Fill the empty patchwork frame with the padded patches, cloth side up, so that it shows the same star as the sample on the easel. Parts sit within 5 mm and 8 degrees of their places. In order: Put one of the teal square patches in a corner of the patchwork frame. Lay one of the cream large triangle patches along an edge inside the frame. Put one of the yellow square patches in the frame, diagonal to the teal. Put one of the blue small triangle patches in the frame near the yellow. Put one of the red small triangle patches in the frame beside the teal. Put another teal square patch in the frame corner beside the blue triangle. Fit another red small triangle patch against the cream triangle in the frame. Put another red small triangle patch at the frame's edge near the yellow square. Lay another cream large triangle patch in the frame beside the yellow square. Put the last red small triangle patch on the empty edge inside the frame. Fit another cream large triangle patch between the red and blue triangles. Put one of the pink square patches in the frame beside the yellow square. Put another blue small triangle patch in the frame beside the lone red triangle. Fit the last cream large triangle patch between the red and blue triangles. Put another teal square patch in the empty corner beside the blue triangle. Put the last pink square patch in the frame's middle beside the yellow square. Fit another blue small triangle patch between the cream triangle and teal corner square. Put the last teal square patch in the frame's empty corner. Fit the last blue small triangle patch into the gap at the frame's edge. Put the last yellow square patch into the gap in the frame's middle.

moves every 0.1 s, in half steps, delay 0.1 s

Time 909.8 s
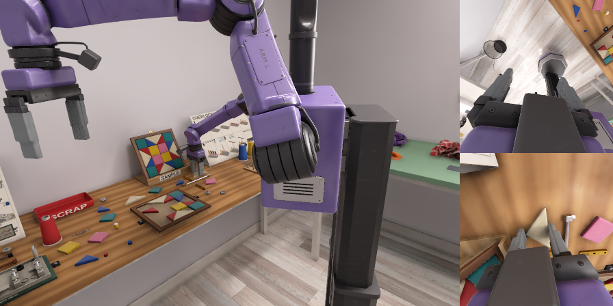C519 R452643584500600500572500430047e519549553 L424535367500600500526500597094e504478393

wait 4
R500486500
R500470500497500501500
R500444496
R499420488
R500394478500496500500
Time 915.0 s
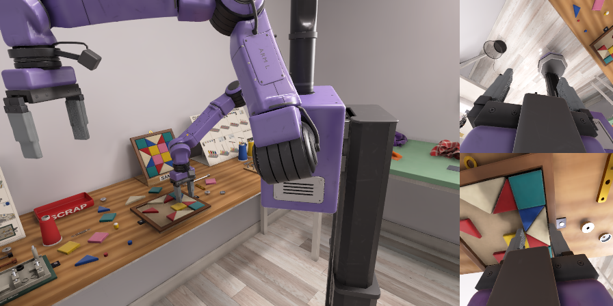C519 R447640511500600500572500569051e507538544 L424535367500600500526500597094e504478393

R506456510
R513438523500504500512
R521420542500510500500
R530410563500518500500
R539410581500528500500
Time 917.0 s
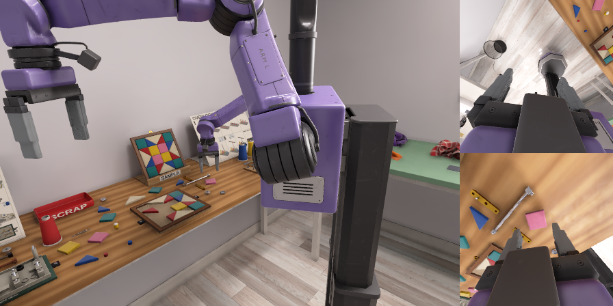C519 R470629558499600500599501516063e545536561 L424535367500600500526500597094e504478393

hold
R499530497501494498500
R499560497501490498500
R501576498
R500570500500494500500
R500550500
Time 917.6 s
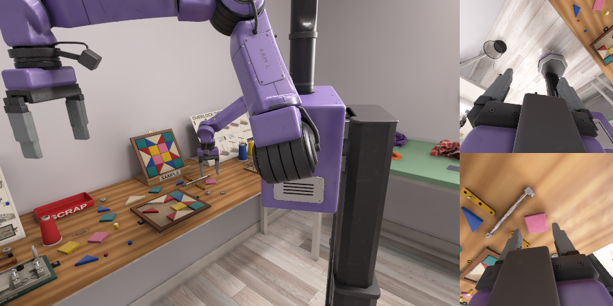C519 R470636558500600500598500519063e541537561 L424535367500600500526500597094e504478393

R501532498
R501518498
R500508500
hold
R500500500500500500480
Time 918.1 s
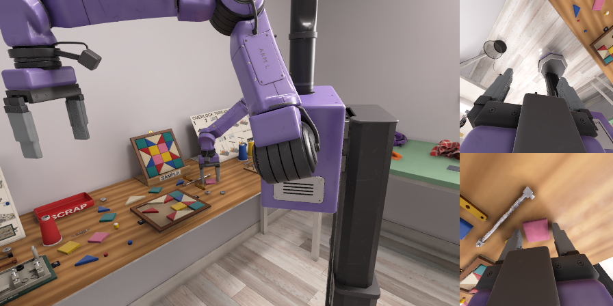C519 R470643558500600500598500520063e538539560 L424535367500600500526500597094e504478393

hold
hold
hold
hold
R500500500500500500492
hold
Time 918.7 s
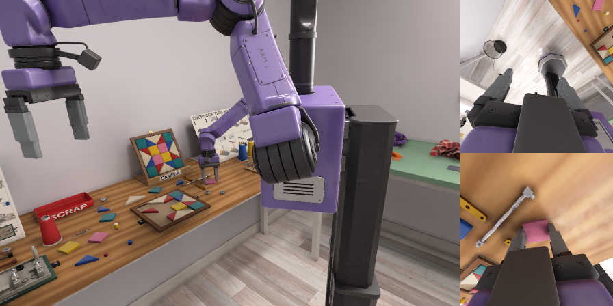C519 R470643558500600500598500520048e538539560 L424535367500600500526500597094e504478393

hold
R500486500
R501470498498500499500
R498446495
R494426490
R488402485
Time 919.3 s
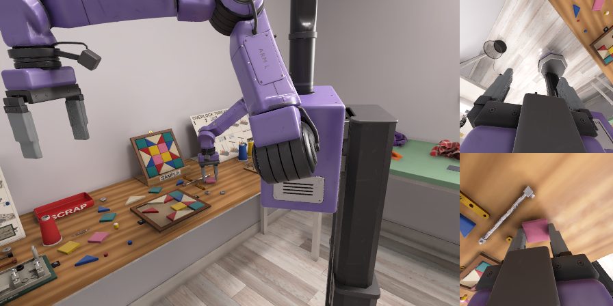C519 R470640558500600500598500520048e540538560 L424535367500600500526500597094e504478393

R481388476500496500500
R468394457500490500500
R453412435501482498500
R438442411501474498500
R427470397501466498500
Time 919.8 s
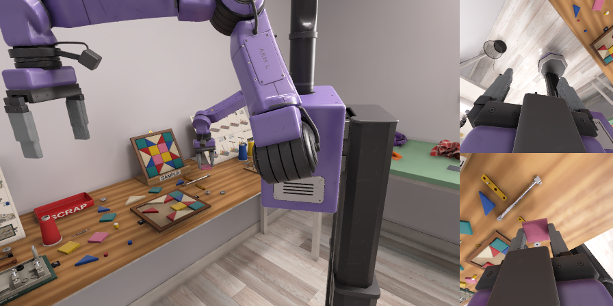C519 R466621552500600500597500524048e542532560 L424535367500600500526500597094e504478393

R422496390500460500500
R420512386499456502500
R420528389497456501500
R424542391497458501500
R427552394497462501500
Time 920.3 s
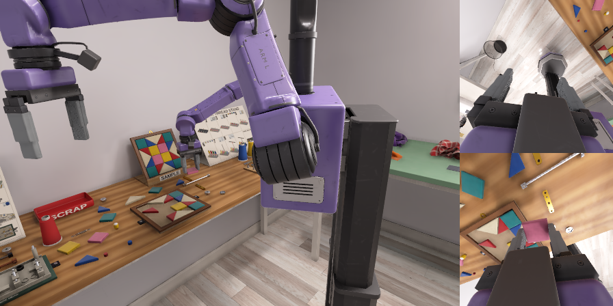C519 R452618534501600501589499546048e523527553 L424535367500600500526500597094e504478393

R429556398499466502500
R435554408499470502500
R445546420499476502500
R459536440
R470526457499492502500
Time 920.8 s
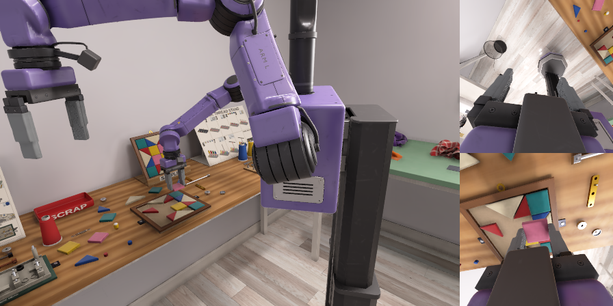C519 R438627514501600500575499566048e505533541 L424535367500600500526500597094e504478393

R482516475
hold
hold
hold
hold
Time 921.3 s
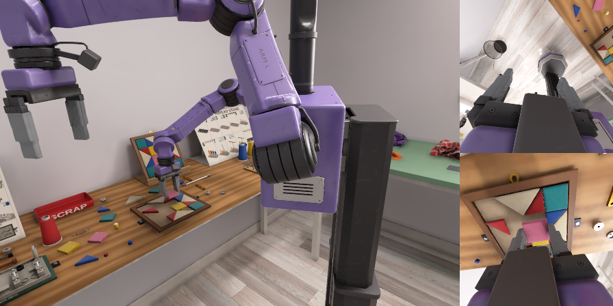C519 R433632507501600500572500569048e500536537 L424535367500600500526500597094e504478393

R499518497
R500536496501498503500
R500544496
R501540498
R500530500
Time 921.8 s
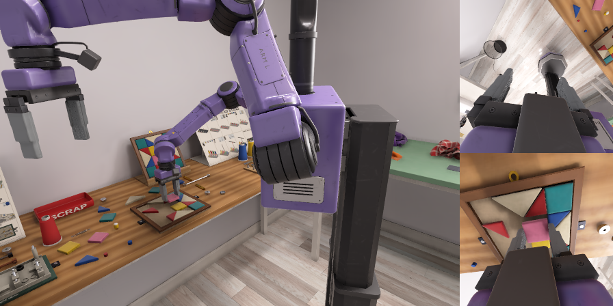C519 R433636506500600500571500570048e499538536 L424535367500600500526500597094e504478393

R500522500
R500514500
R500510500
hold
hold
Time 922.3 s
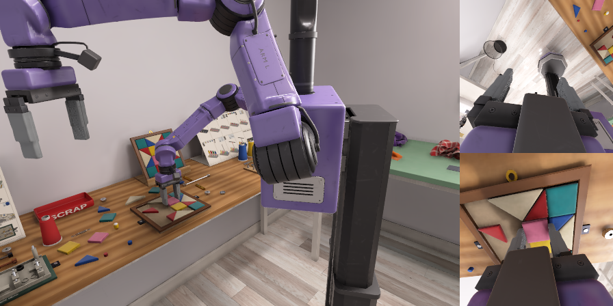C519 R433640506499600500571500570048e498540535 L424535367500600500526500597094e504478393

hold
R501504498
R499500497
hold
R504500497
R504500500
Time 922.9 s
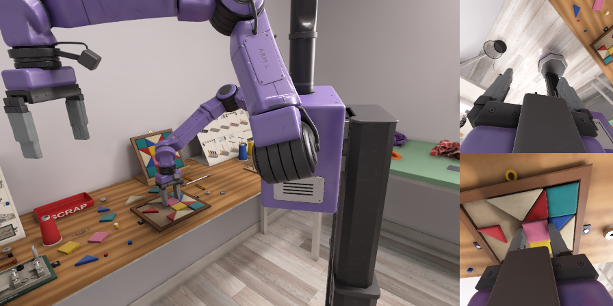C519 R433640506499600500571500570048e498541535 L424535367500600500526500597094e504478393

R503500504
R500500504
R496500503
R496500500
R497500496
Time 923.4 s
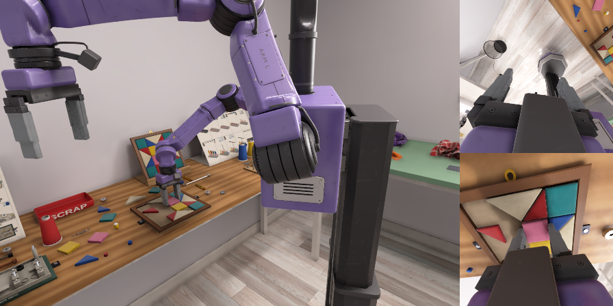C519 R433640506499600500571500570048e499541535 L424535367500600500526500597094e504478393

hold
R501500498
R502500501
hold
hold
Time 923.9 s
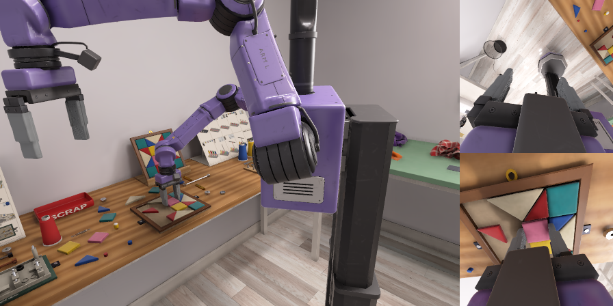C519 R433640506499600500571500570048e498541535 L424535367500600500526500597094e504478393

hold
hold
R500500500500500500510
R500500500500500500504
hold
hold
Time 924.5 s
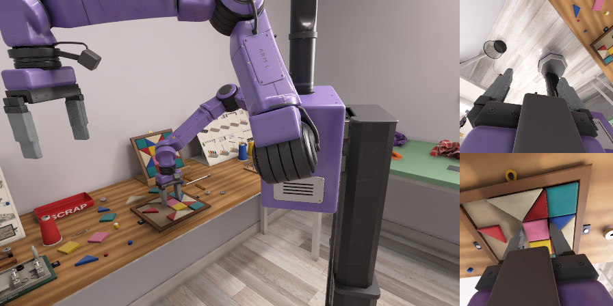C519 R433640506499600500571500570052e498541535 L424535367500600500526500597094e504478393

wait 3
R500490500
R501478503499502497500
R501458521499506497500
R500442543501512498496
R501432577500526500500
R503434607500542500500
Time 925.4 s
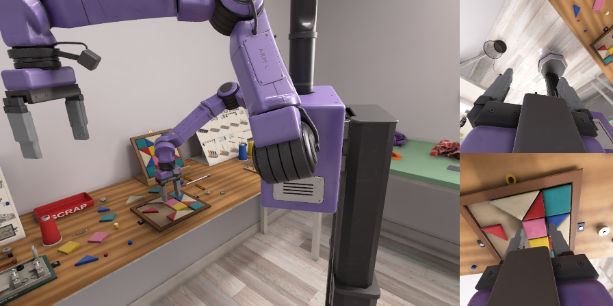C519 R433635508500600500573500568051e500538537 L424535367500600500526500597094e504478393

R502438630500558500500
R501442640500570500500
R502444643500576500500
R502446643500576500500
R503460646501572498500
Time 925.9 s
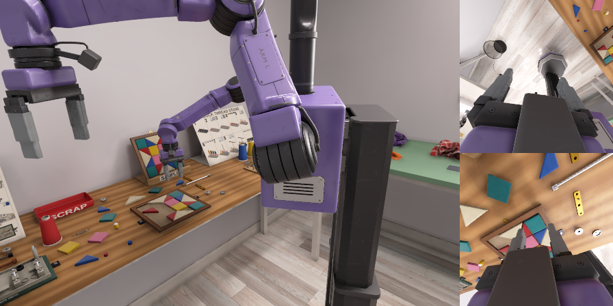C519 R433623532500600500593500537048e509533545 L424535367500600500526500597094e504478393

R503482641501566498500
R504522615501550498500
R502554582502532501500
R501566550502516501500
R500560527
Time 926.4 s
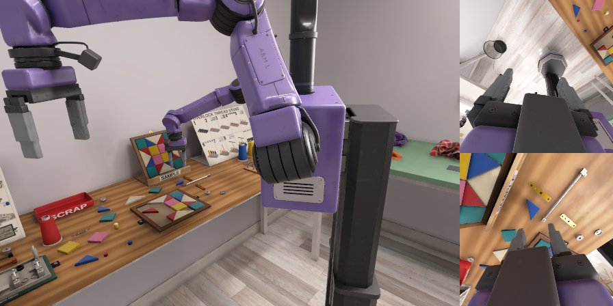C519 R434622557501600499600499497048e511536547 L424535367500600500526500597094e504478393

R501538512
hold
hold
hold
hold
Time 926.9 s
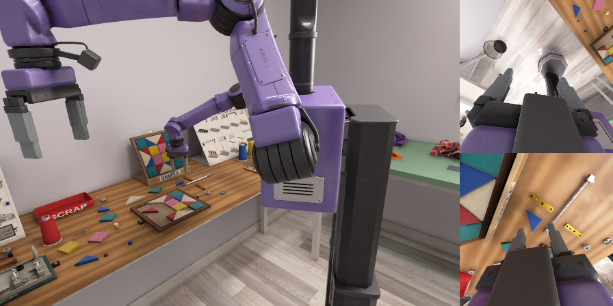C519 R434629560500600500600500494048e510541546 L424535367500600500526500597094e504478393

R496532498500498500500
R495560497500496500500
R496576498
R498570499
R500550500
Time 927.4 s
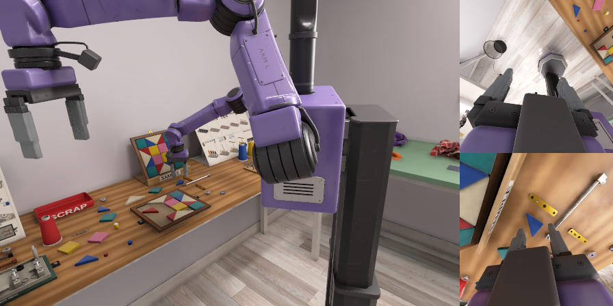C519 R434638560501600500600499496048e508545545 L424535367500600500526500597094e504478393

R500532500
R500516500
hold
hold
R500502500500500500480
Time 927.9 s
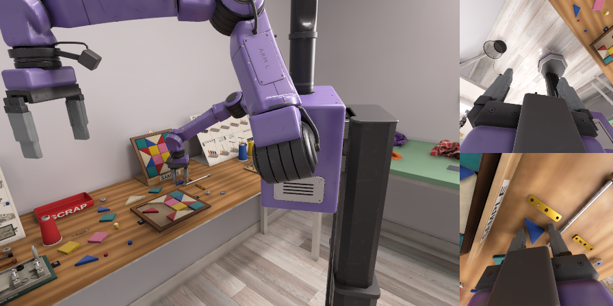C519 R434643560500600500600500496048e506549543 L424535367500600500526500597094e504478393

R500500500
hold
hold
R500500500500500500493
R500500500500500500504
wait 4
R500486500
R501470498499500502500
R501444494
R502422488
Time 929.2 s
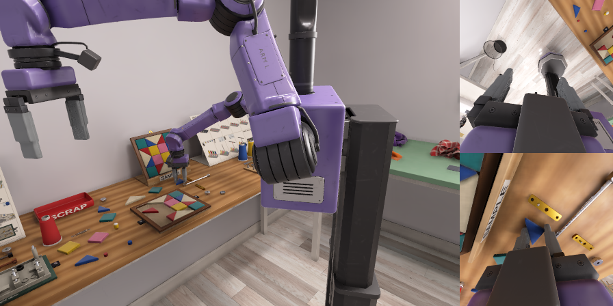C519 R433642560500600500600500496033e506549544 L424535367500600500526500597094e504478393

R499396479
R500382466
R497394440
R495420410
R493460384501498498500
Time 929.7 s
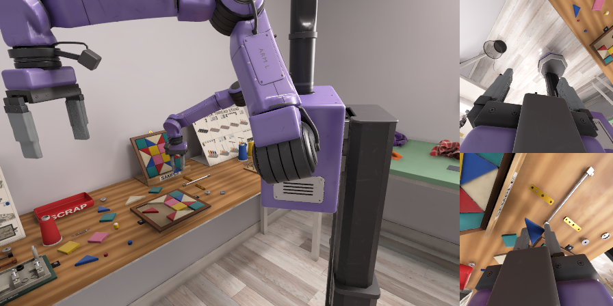C519 R433623555499600500600501496033e511537547 L424535367500600500526500597094e504478393

R492492367
R492516360
R492526356
R492532356
R493532357499498502500
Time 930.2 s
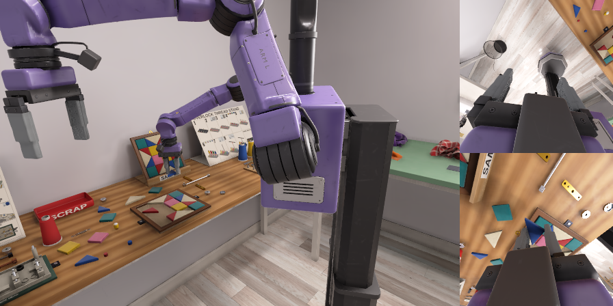C519 R432620531500600501600500497033e508532544 L424535367500600500526500597094e504478393

R492532356
R492532356
R491532358500498500500
R492530360
R494528373
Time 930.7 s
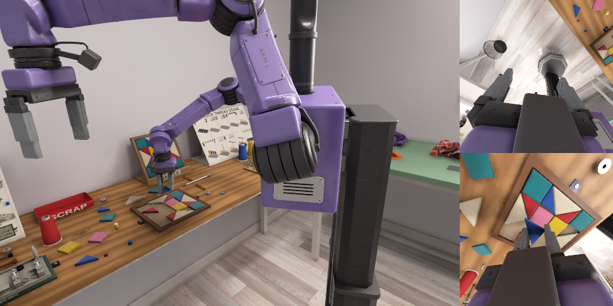C519 R430627503499600501600501498033e498534534 L424535367500600500526500597094e504478393

R494524391
R497518415
R497512437
R499508463
R499504481
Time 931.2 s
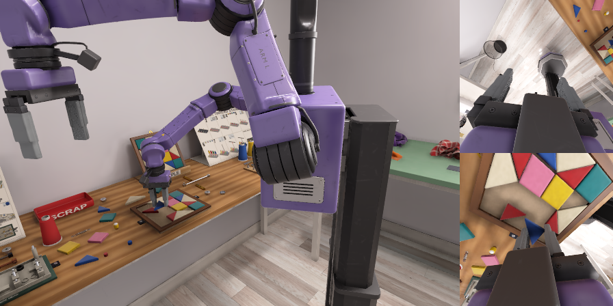C519 R429631482500600501600500498033e491538523 L424535366500600500526500597094e504478393

R499502493
hold
hold
hold
R500518500498498499500
R500534500
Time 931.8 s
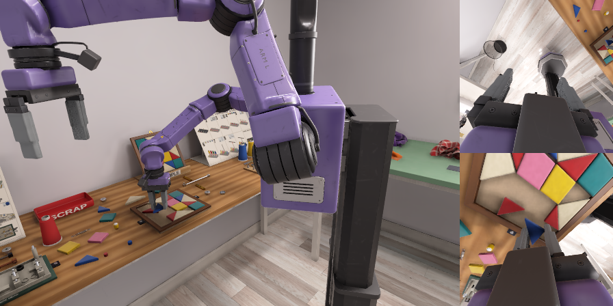C519 R428632480500600500600500498033e490538522 L424535367500600500526500597094e504478393

R502542501
R502538501
R500530500
R501522498
R500516500
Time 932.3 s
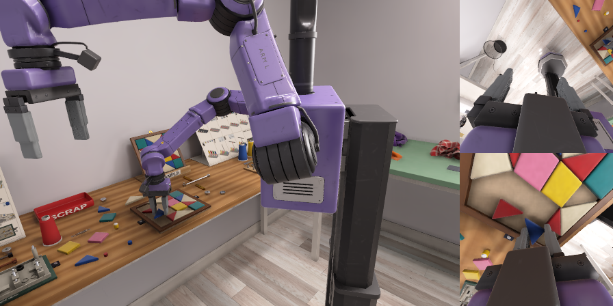C519 R428638480500600500600500499033e489542521 L424535367500600500526500597094e504478393

hold
hold
R500502500
hold
hold
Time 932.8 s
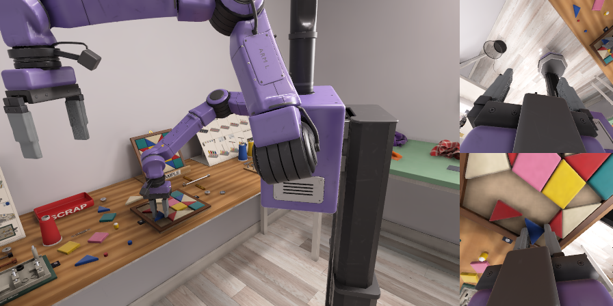C519 R428640480500600500600500499033e489544520 L424535367500600500526500597094e504478393

hold
R500498500500500500510
R500498500500500500504
hold
hold
hold
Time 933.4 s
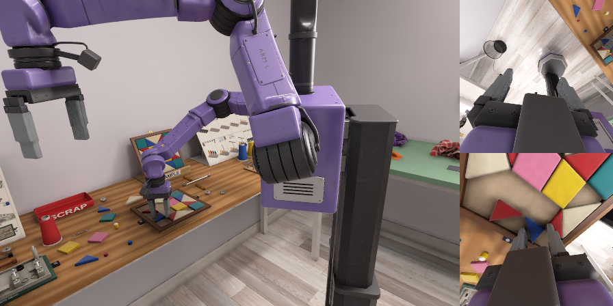C519 R428640480500600500600500499041e489544520 L424535367500600500526500597094e504478393

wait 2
R502488501
R501474503
R505452512
R510432523500500500540
R521414542500504500540
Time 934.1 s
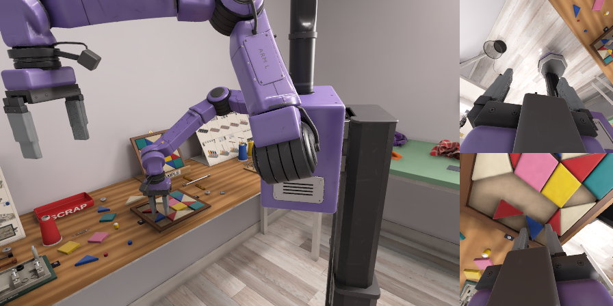C519 R429636480500600500600500499037e490542522 L424535367500600500526500597094e504478393

R529400560500506500540
R535392572500510500521
R537388580501510498500
R539388581501512498500
R538388583501512498500
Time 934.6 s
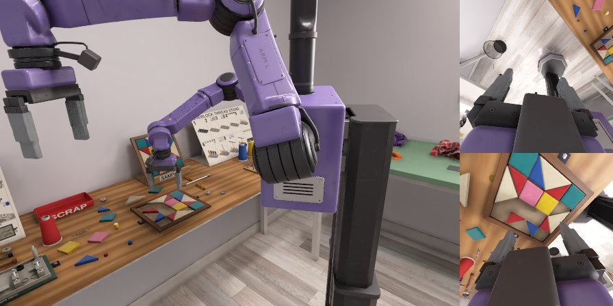C519 R434616493499600500600501494094e498529533 L424535367500600500526500597094e504478393

R539388581501514498500
R539388581501514498500
R541388582499514497500
R540388584499514497500
R538388583500514500500
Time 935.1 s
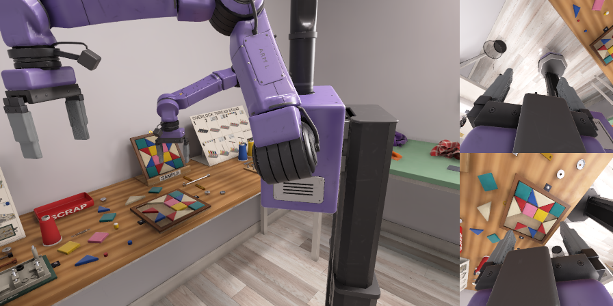C519 R442594509499600500599501485094e513518543 L424535367500600500526500597094e504478393

R538388583500514500500
R539388581501512498500
R537390580501512498500
R533402571
R528418559501506498500
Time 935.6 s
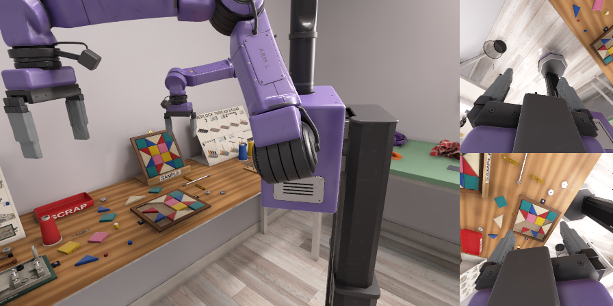C519 R449573524499600500597501477094e528512549 L424535367500600500526500597094e504478393

R520446540
hold
hold
hold
hold
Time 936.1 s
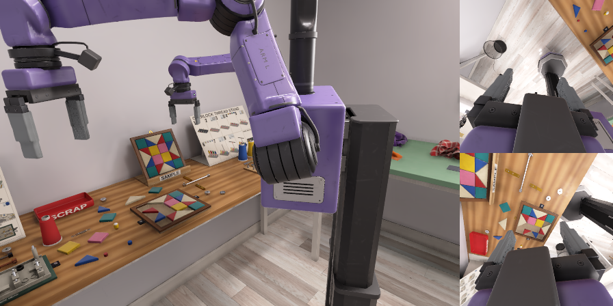C519 R452564531500600500597500475094e534509550 L424535367500600500526500597094e504478393

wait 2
L500508500499500497500
L500526500497498492500e489498483
L500552500498496483500e479496462
L501580503494496477500e467494438
L501600507492496471500e456496416
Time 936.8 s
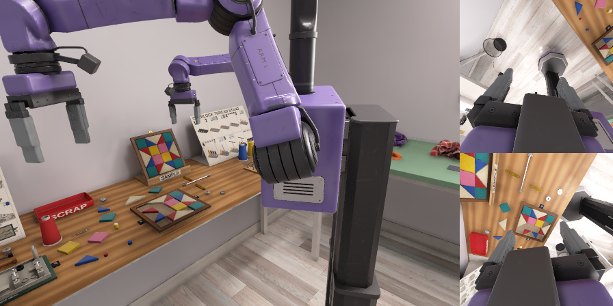C519 R452564531500600500597500475094e534509550 L424538367503600499525500597094e502478391

L499612520491498473500e447502398
L492610532490502479500e444510383
L484598548493506492500e446520375
L473578560497508505500e450528370
L463554566502506517500e457536374
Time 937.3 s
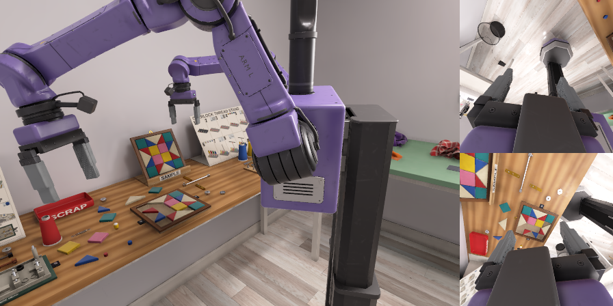C519 R452564531500600500597500475094e534509550 L424559371520598494524501597094e492478372

L456530567507504526500e465540385
L454508562511500531500e473540400
L458496550512498529500e482534418
L468490535511498522500e489526443
L480492521e495516466
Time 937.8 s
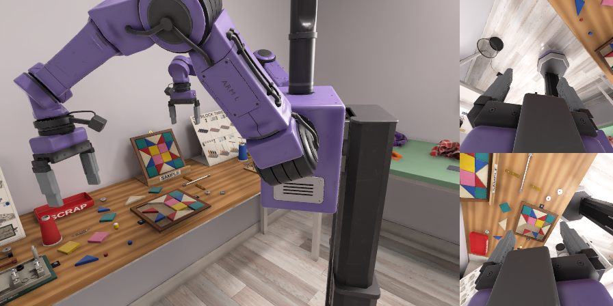C519 R452564531500600500597500475094e534509550 L416565383506600496526502597094e485485351

L490494511505500507500
hold
hold
L502500501500500500500
hold
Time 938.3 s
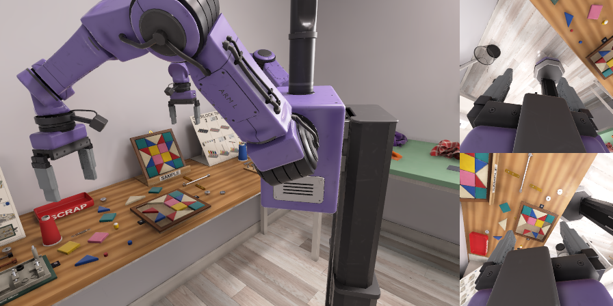C519 R452564531500600500597500475094e534509550 L413564386500600500526500597094e485487346

hold
B504500494
B512500481
R498500504 B524499465
L492502507 B534499451
R492506511 L490504511 B542498442
